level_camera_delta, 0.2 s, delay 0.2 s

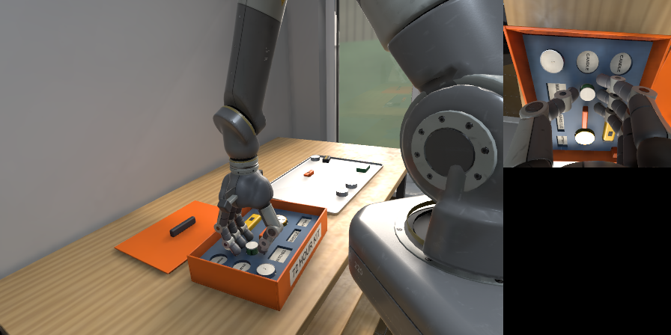R -37 414 626, 0 100 0, -87 0 49, 32, tips 0 -27 176, 30 24 177, 0 28 179, -30 25 177. Base. Camera 484, -3 35 94, 100 9 0

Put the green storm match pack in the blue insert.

R498494498500499500502t500498500i500503501m500500500r500502501 B500500500
